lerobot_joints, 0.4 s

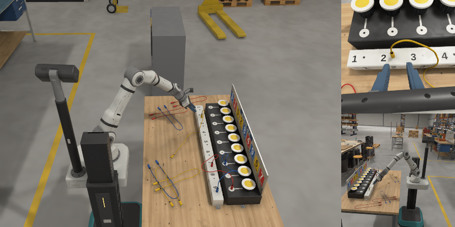R joints 52 32 100 -59 25 83, 403 -575 152, 4 -64 -76, -100 -7 0, 32. Torso joints 550. Base. Camera -1343 -327 1480, 79 -4 -62, -4 -100 1
{"j1.pos": 52.3, "j2.pos": 32.0, "j3.pos": 99.5, "j4.pos": -58.8, "j5.pos": 24.8, "j6.pos": 83.4, "grip.pos": 29, "t1.pos": 549.8, "forward.pos": 0.0, "left.pos": 0.0, "turn_left.pos": 0.0}

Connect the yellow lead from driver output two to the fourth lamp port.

{"j1.pos": 57.8, "j2.pos": 26.2, "j3.pos": 100.8, "j4.pos": -20.4, "j5.pos": 29.1, "j6.pos": 36.6, "grip.pos": 29, "t1.pos": 549.8, "forward.pos": 0.0, "left.pos": 0.0, "turn_left.pos": 0.0}
